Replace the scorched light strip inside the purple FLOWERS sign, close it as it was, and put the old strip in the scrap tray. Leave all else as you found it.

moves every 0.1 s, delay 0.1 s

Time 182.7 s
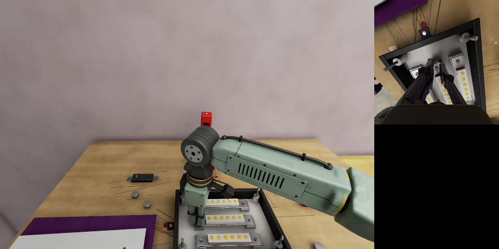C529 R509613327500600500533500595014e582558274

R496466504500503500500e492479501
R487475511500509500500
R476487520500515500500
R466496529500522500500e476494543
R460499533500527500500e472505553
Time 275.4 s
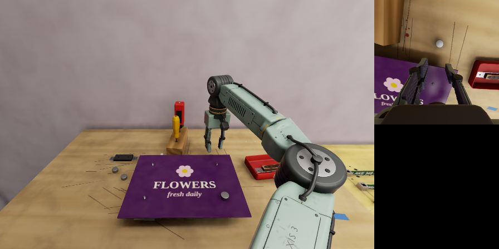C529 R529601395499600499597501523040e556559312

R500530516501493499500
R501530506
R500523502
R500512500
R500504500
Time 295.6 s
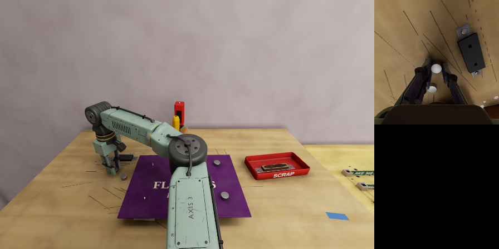C529 R427621384500600500547500588023e502568333

hold
hold
hold
R500489500
R500476500e498486497
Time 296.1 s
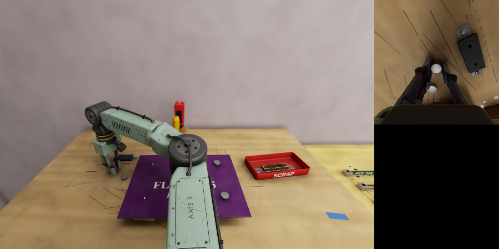C529 R427621384500600500547500588023e502568333

R500463500e494479496
R500458500500499500500e493479495
R502462500500497500500e496483495
R506472499500493500500e500488497
R514484497500483500500e512493498
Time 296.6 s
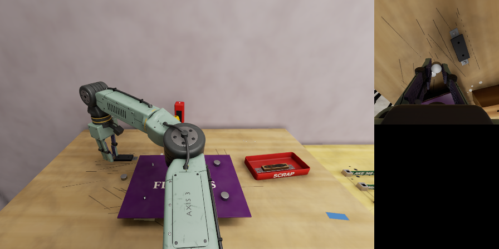C529 R428602384500600500544500590023e500559332

R522493496500472500500e523498499
R529498495500463500500e530501499
R534499493500457500500e535503498
R536499492500454500500e537504496
R536499493499455500500e534505495
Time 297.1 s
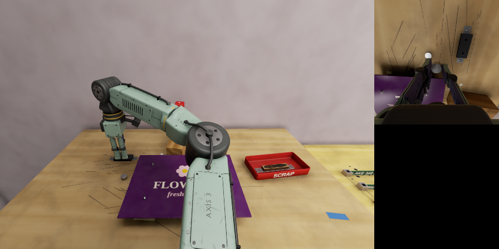C529 R442599381500600501485499599023e512558330

R535499493499455500500e533506494
R536499493499453500500e531506494
R535499493500454499500e532502490
R534499493500456499500e530493487
R529499494500462500500e526495488
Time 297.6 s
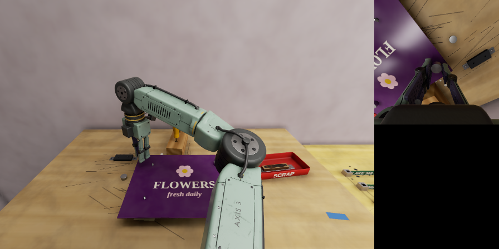C529 R460599377500600500416500555023e530560326

R523501495499470500500e519501492
R514507497499481500500
R506510499500491500500
R502508500
hold
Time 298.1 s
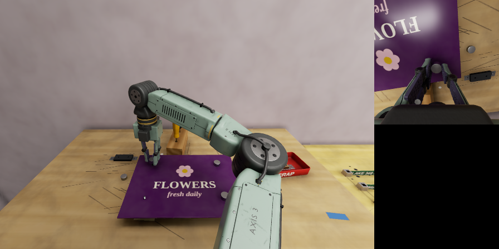C529 R469601375500600500402500519023e540561323

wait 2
R500501500
R500503501
R500505501
R500505500
R500504500
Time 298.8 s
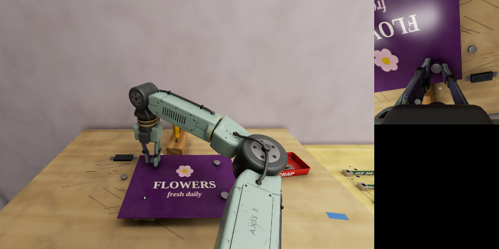C529 R469603375500600500402500519023e540562323

R500503500
R500502500
hold
hold
R500501500500523500500e500495499
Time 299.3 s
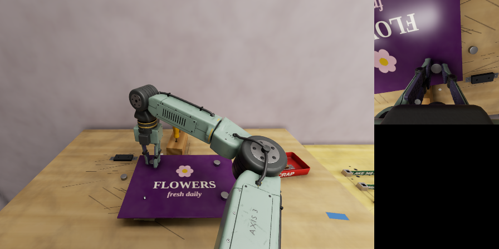C529 R469604375500600500402500519023e540563323

R500501500500546500500
R500501500500556500500e500490497
R500501500499557500500
R500501500499556500500e500490497
R500501499500557500500
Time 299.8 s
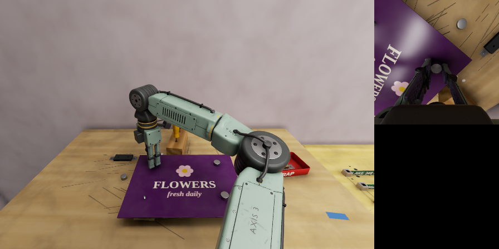C529 R469604375500600500449500586023e540559322

R500501499500557499500e499487496
R500501500499553500510
R500501500499533500500
hold
R500500500500502500500
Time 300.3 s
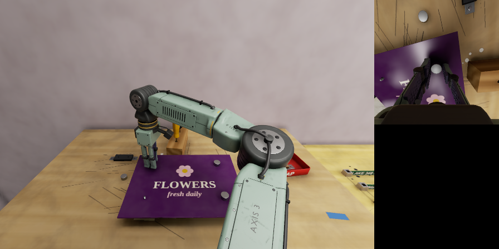C529 R469604375500600500527500596031e541554320

hold
R501500504
R502500507
R502500506
hold
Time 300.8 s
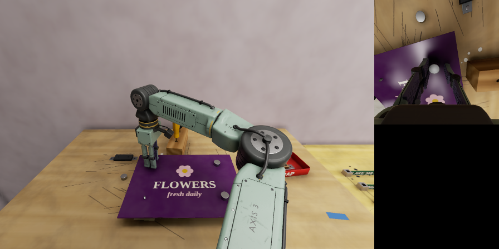C529 R469604376499600499527501596034e540555321

hold
R489499506e489496504
R478499508e480496508
R478499501
R490499491
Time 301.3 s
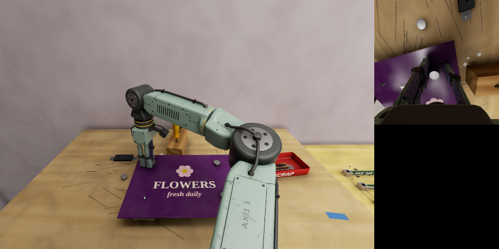C529 R464605378500600499527501596034e536554323

R509499486
R523500488
R529501491e525498486
R529501490
R520500500
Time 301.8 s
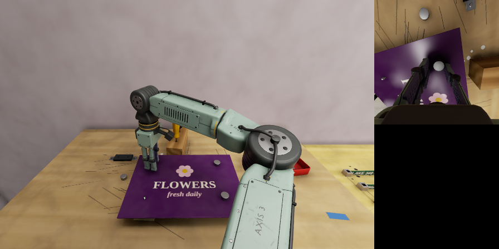C529 R472604372499600501528499596034e543553319

R509500512
R492501515
R477501511
R470501512e473499514
R471501510e475497511
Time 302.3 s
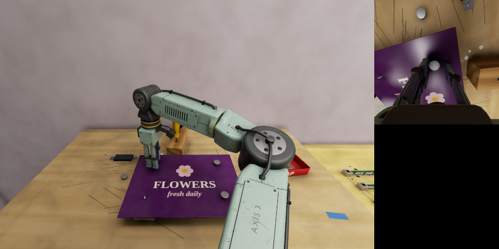C529 R469604377500600499527501596034e541555320

R480500500
R491500491
R508500487
R522500489
R530500490e526498486
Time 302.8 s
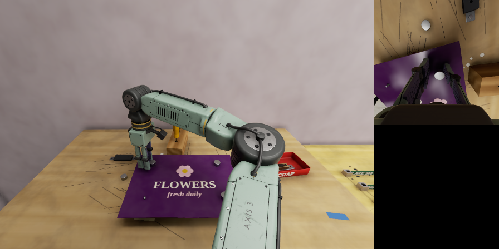C529 R465604374499600501527499596035e537554322

R529500490e524498486
R520500500e512500493
R509500512
R492501515
R477500512
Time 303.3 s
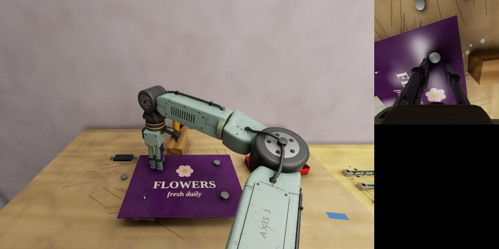C529 R475604375499600500527501596034e545554317

R470500512
R470500510e474498512
R480500500
R492500490
R508500486
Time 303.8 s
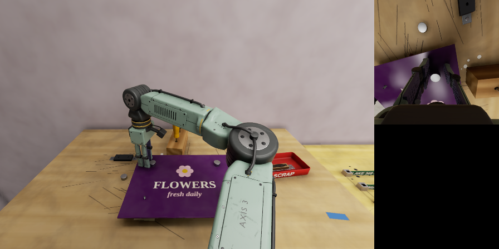C529 R463605376500600499527501596033e535554323

R522500489
R529500492e525498486
R530500490e523497486
R520500499
R508500512
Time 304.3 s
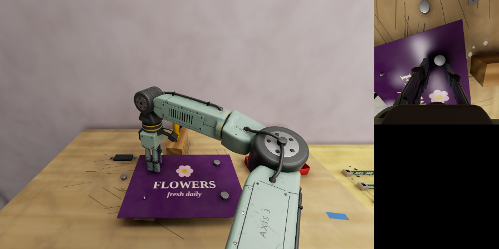C529 R474605372499600501528500596033e545554317

R491501515
R478501512
R471500512
R471500510e474498512
R479500501e486495505
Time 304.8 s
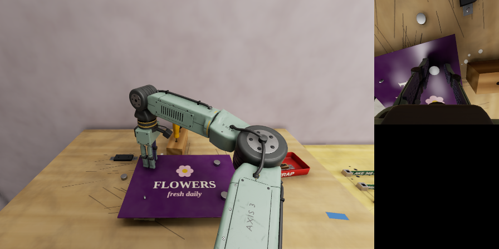C529 R466605377500600499527501596034e538555322

R491500491
R508500486
R522500488
R530500491
R530500490e524499486
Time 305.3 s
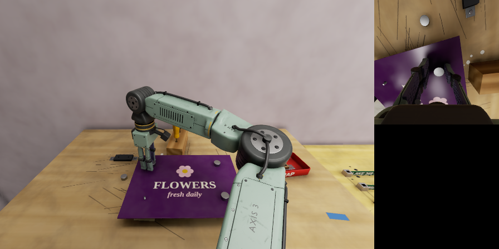C529 R469605374499600501527499596034e540554320

R520500499e512499492
R509500512e498500501
R492501515
R480501511
R482501509
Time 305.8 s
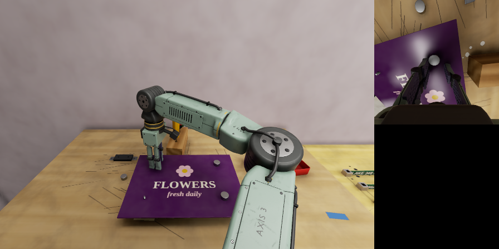C529 R473605375499600499527501596034e544555319

hold
hold
hold
R499500499
R498500496501501500478
R498500496
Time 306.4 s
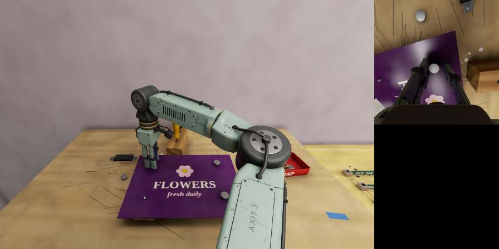C529 R470605376500600499527501596033e540555321

hold
R500500499
hold
hold
hold
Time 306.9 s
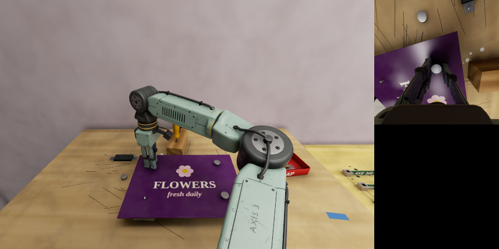C529 R469605375500600500528500596023e540555320

hold
R500500500500503500500
R500500500500521500500e500493497
R500500500500541500500
R500500500500551500500e499488496
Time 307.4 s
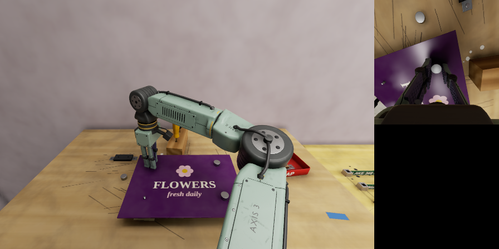C529 R469605375500600500539500592023e540554320

R500500500500553500500e500499500
R500500500500554500500
R500500500500553500500
R500500501500554500500e500501500
R500500500500554500500
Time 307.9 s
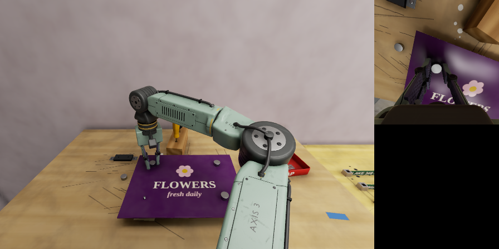C529 R469605375500600500597500524024e540551319

R500500501500555500500
R500500501500554500500e500499500
R500500501500554501500
R500500501501554501500
R501500501501554500500e501501500
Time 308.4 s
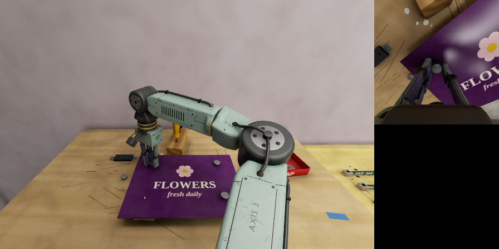C529 R469605375500600500575500434023e540551319

R500500500500550499500e500506502
R501500501500533500500
hold
hold
hold
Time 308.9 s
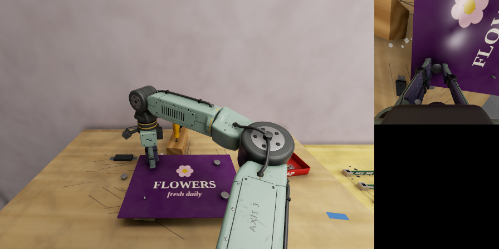C529 R469605375500600500519500402023e540552320

R501500500501501500517
hold
hold
hold
R499501500
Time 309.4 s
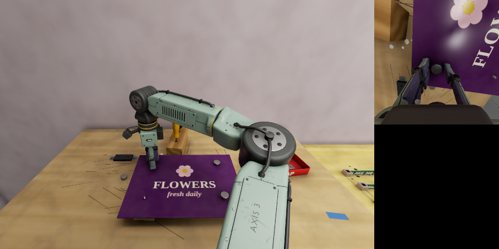C529 R469605375500600500518500402038e540552319

hold
R499495500
R500486500500499500500
R497482500500495500500
R492485500500488500500
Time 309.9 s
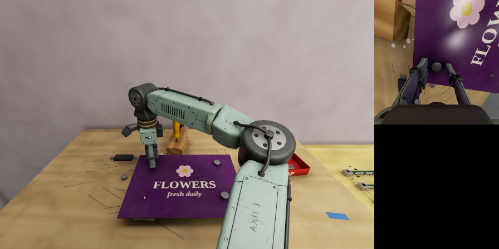C529 R469602375500600501519501402040e540551319

R486492499500478500500
R480498499500468500500e486504508
R475501499500460500500e483506510
R474503499500457500500e480508512
R472503499500455500500e479509511
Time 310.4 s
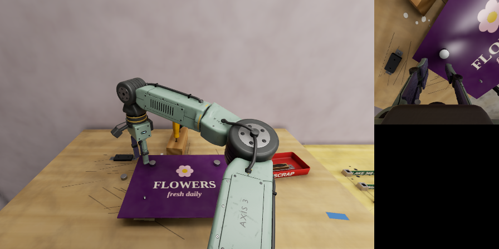C529 R459599375500600500566500425040e534552323

R473502499500456500500e478508510
R473501498500456500500e479508509
R472501499500455500500e477508509
R475504499500460500500e480507507
R480508499501467500500
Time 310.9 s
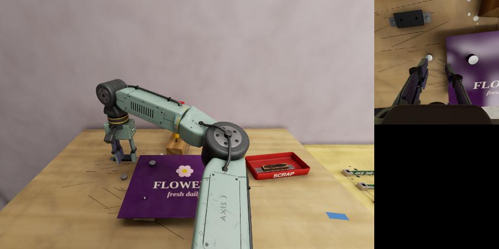C529 R445600374500600500600500496040e522556328

R486516499501477500500
R492525500500487500500
R497530500
R499525500500498501500
R500516500e505505500
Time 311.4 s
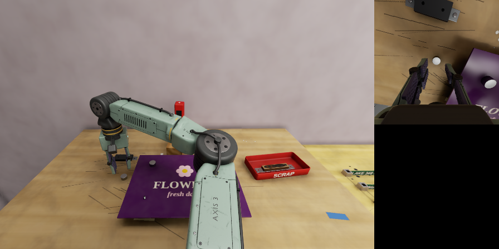C529 R439611374500600500597500526040e517563331

R501507500e502500500
hold
hold
hold
R499508500
R499516500
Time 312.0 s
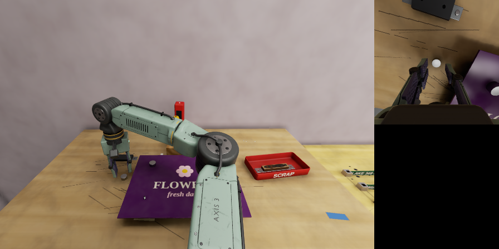C529 R440614374500600500596500526040e519565331

R500519500
R500515501
R500508500
hold
R500500500
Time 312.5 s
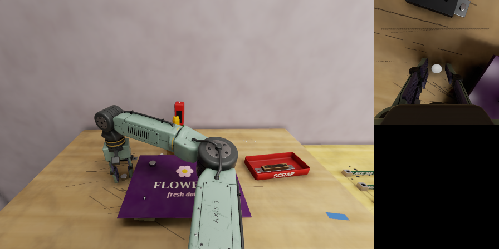C529 R439621374499600500597501526040e519569332

R500500500500500500472
hold
hold
hold
hold
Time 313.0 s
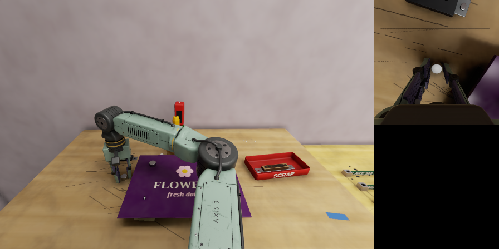C529 R439621374499600500597501526026e519569332

hold
hold
hold
hold
hold
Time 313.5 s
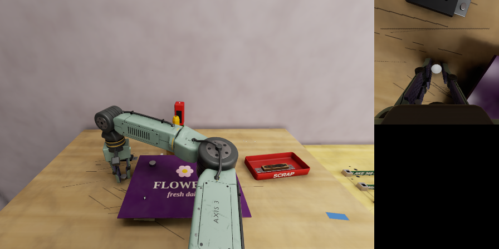C529 R439621374500600500597500526023e519569332

R500488500
R500475500e497485498
R500461500e495478497
R500456500e494477496
R501462498500497500500
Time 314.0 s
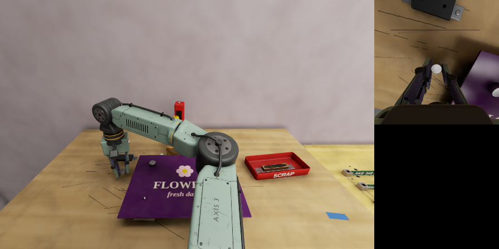C529 R439612374499600500596500526023e518564331

R503473496500491499500
R507487492500480500500
R511496488500469500500
R515499484500460500500e519504497
R516499481500455500500e520500495
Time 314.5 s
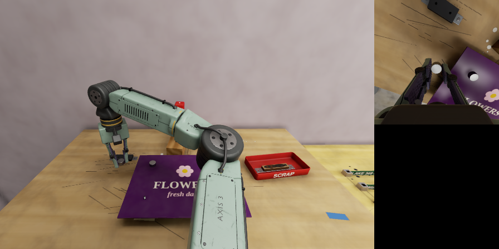C529 R442600371499600500585500552023e520560329

R516499480500453500500e521492492
R516499481499453499500e520495492
R516499481499453499500e519502494
R516500481499453500500e521497491
R516499481500453500500e520495490
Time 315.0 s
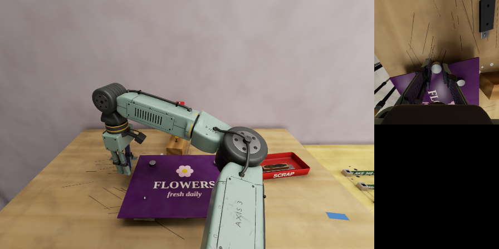C529 R451599360500600500517500599023e532559326

R517499480500451500500e520503492
R516499481499452500500e519500491
R516499481499452500500e518497490
R516499481500453500500e518499490
R516499481500453500500e518496488
